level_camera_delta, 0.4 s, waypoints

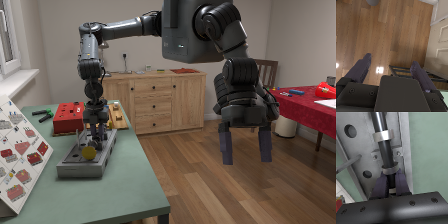R -290 431 981, 0 100 0, 100 0 3, 19. L 187 284 533, 5 90 -44, -95 -9 -29, 94. Base. Camera 511, 0 31 95, 100 -1 0

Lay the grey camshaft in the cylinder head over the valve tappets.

R500500499500501501511 L499500500
